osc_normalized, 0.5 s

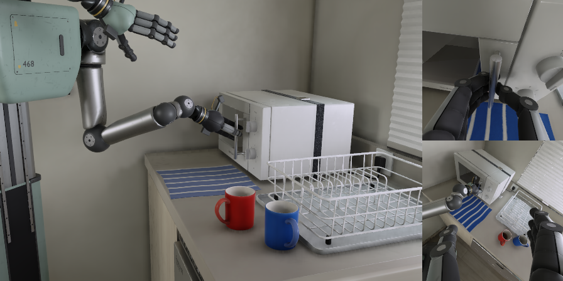R 469 52 463, 31 76 -57, 93 -11 35, 126, tips 0 -75 145, 23 74 147, 0 74 147, -23 74 147. L 514 502 156, 55 70 -46, 78 -63 -1, 0, tips 0 9 143, 23 3 141, 0 -7 146, -23 -11 146. Camera 1093 -802 466, -45 86 -23, 88 47 1

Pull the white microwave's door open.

[-0.003, 0.009, 0.000, -0.002, 0.003, 0.001, -1.00, 0.000, 0.000, 0.000, 0.000, 0.000, 0.000, 0.000, 0.000, 0.000, 0.000, 0.000, 0.000, -0.214, -0.128, -0.003, -0.007, -0.006, 0.096, 1.00, 0.000, -0.007, -0.002, 0.000, -0.005, 0.008, 0.000, 0.007, 0.001, 0.000, 0.003, 0.003]
